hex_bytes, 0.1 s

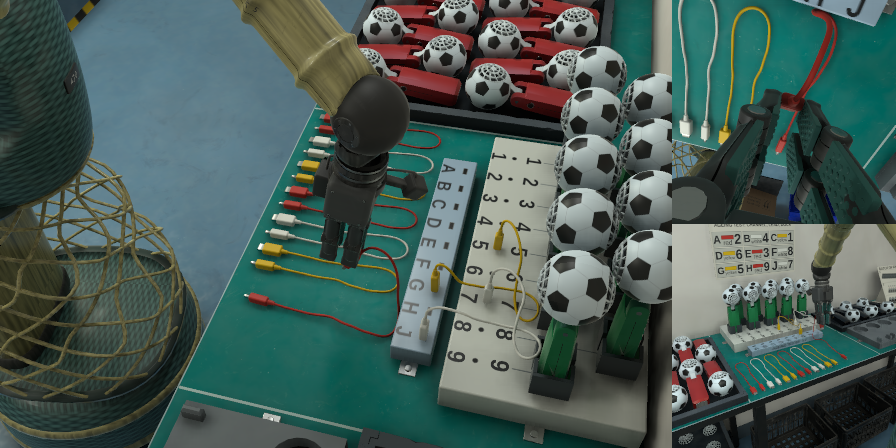R -27 751 673, -17 98 7, -30 2 -95, 17. Camera 889, -4 73 69, 100 5 0

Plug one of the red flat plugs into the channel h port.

8788097F97F08EB7EDFFE
